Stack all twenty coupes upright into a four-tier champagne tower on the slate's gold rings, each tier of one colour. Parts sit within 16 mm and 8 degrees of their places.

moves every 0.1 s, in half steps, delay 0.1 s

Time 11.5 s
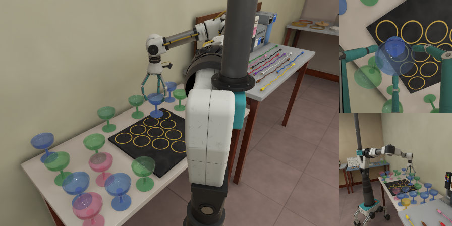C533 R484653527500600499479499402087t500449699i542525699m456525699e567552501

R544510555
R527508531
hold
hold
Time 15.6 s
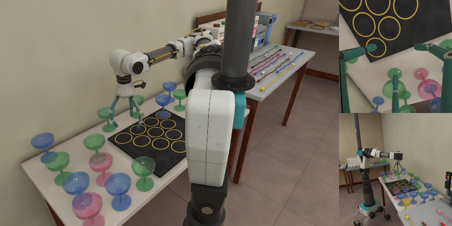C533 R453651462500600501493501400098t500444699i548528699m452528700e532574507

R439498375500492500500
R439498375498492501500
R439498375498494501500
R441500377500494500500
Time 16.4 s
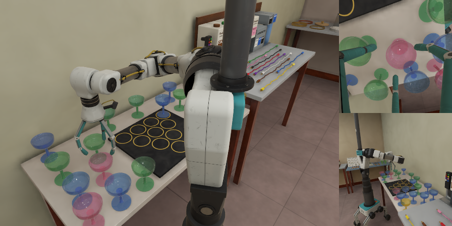C533 R431652420500600500501500400098t500444699i548528699m452528700e486593491

R445504381498494501500e402490425
R449506390501494502500
R458508411
R470510434
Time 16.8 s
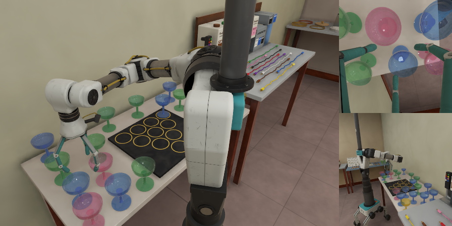C533 R421653399500600500505500400098t500444699i548528699m452528700e467593477

R483506461
R494502483498500501500
hold
hold
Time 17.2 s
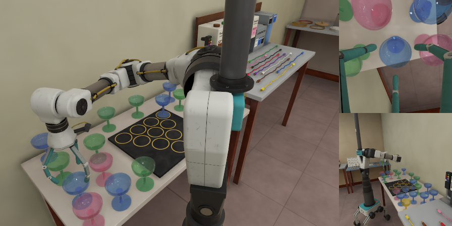C533 R417655391500600501506501400098t500444699i548528699m452528700e461594469

hold
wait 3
R502500499
hold
hold
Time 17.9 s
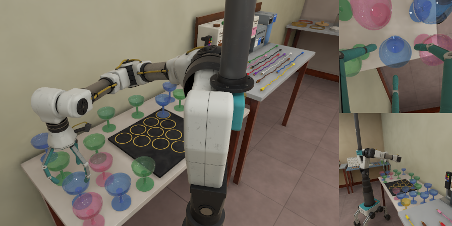C533 R417655391500600500506500400098t500444699i548528699m452528700e462594470

hold
R501508497t500498500i502501500m498501500
R501518497t500492500i507504500m493504500
R501532497
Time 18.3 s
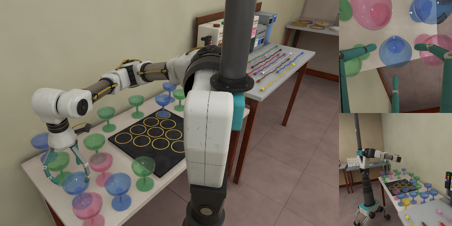C533 R417656391500600500506500400101t500443699i549528700m451528700e462595470

R502540496
R502540496
R501534497
R501520497
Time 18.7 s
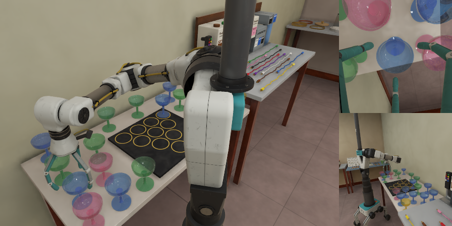C533 R417662391500600500506500400114t500437699i555532700m445531700e463598469

hold
hold
R502498499
hold
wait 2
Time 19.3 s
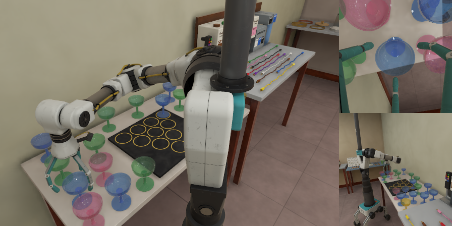C533 R417664391500600500506500400114t500437699i555532700m445531700e463599469

R501500497t500506500i495497500m505497500
R501502497t500512500i490494500m509495500
R501504497t500513500i490494500m510494500
Rt500513500i490494500m510494500
Rt500503500i497498500m504498500
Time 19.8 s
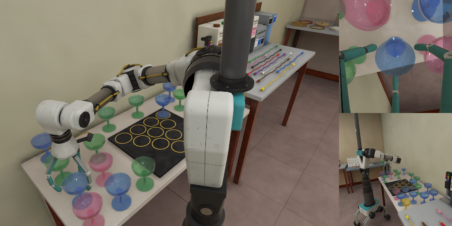C533 R417665391500600500506500400094t500447699i546527699m453527700e464599469

R502492499t500505500i494496500m506496500
R502474499
R502450499t500507499i492495499m508495499
R502416496
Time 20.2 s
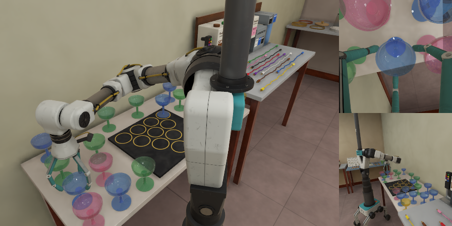C533 R417664391500600500506500400087t500451699i543525700m456525700e463599469

R502390496500502500500t500506500i493496499e480430510
R502370499500504500500e475402513
R504366502e479384516
R510374515500504500500e494388525
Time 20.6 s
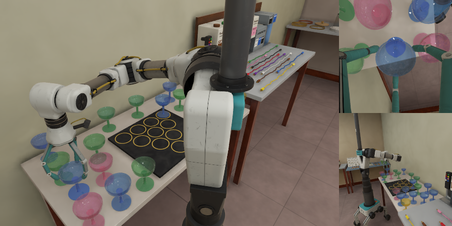C533 R417648391500600500505500400086t500452699i543525699m457525700e460589470

R518388531500506500500e514408536
R529416557e538438552
R538444578501506497500
R546476599501506497500
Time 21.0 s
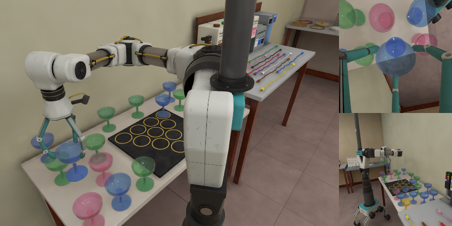C533 R419628396499600500502500400086t500452700i543525699m457525700e461572476

R552498612502506499500
R556514618500506500500
R556518618500506500500
R556520618500508500500
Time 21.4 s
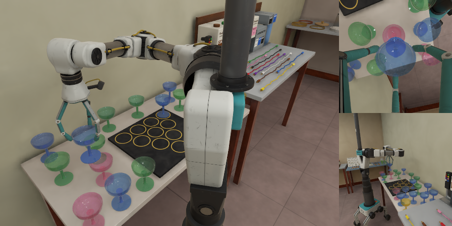C533 R427627415500600500498500400085t500452700i543525699m457525699e477571490

R555522619502508499500
R555522619502508499500
R555522617502506499500
R556520618502506499500
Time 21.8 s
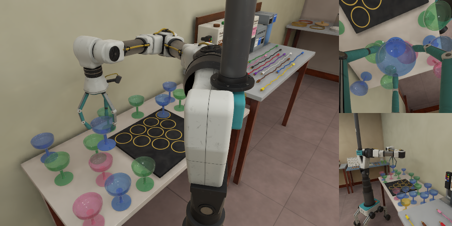C533 R437631436500600500494500400085t500452700i542525699m457525699e499572501

R556520618502508499500
R556520618502508499500
R555520619503508501500
R555520619503506501500
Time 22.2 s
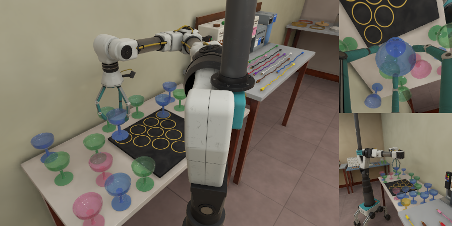C533 R447635457500600500489500401085t500452700i542525699m457525699e523570507

R555520619503506501500
R556520618500506500500
R556522618500508500500
R556522618
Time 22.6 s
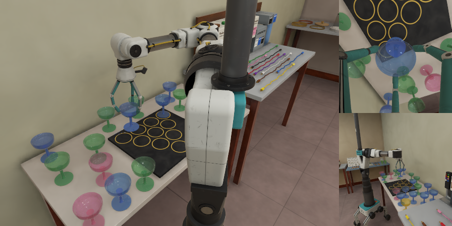C533 R456640478500600500486500401085t500452700i542525699m457525699e543565507

R556522618502506499500
R555522619502506499500e564482485
R553526618503506501500
R550534608501506502500
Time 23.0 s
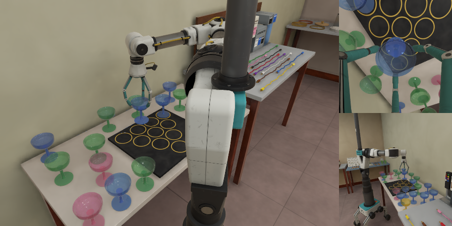C533 R466644499501600500482500402085t500452700i542525699m457525699e557560505

R546542594
R533548567
R521546541502502499500
R509530518
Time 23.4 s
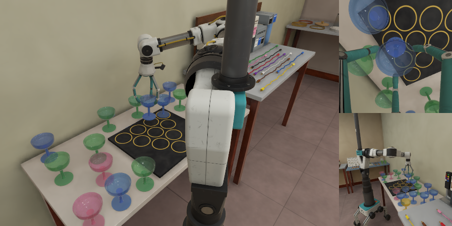C533 R473652517500600499479499402085t500452700i542525699m457525699e563558503

hold
hold
hold
hold
